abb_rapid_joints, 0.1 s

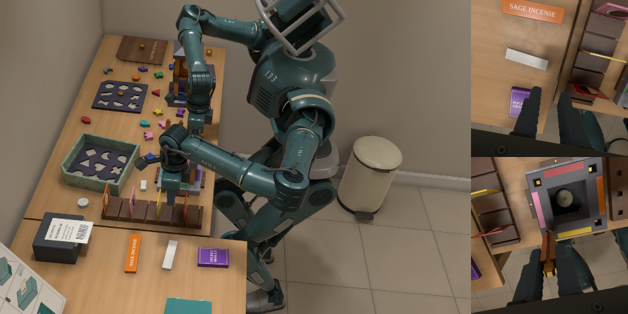R joints 109 -8 -95 87 -71 84 103, 342 131 213, 0 0 -100, -17 -98 0, 15. L joints 110 70 -105 107 98 -92 26, 423 348 197, 0 -1 -100, -18 -98 1, 21. Torso joints 337. Base. Camera 509 1291 1223, -19 -72 -67, -98 15 12
T_ROB_R: MoveAbsJ [108.5,-7.7,-94.8,87.4,-71.3,84.0,103.3], vmax, fine, tool0;
T_ROB_R: g_MoveTo 15.1;
T_ROB_L: MoveAbsJ [110.2,69.5,-104.5,107.0,98.1,-91.8,26.5], vmax, fine, tool0;
T_ROB_L: g_MoveTo 20.7;
Set_torso [336.8];
Set_base [0.0,0.0,0.0];

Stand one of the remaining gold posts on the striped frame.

T_ROB_R: MoveAbsJ [107.5,-7.7,-95.8,87.8,-72.3,82.9,103.6], vmax, fine, tool0;
T_ROB_R: g_MoveTo 0.2;
Set_base [-0.1,-0.1,0.0];
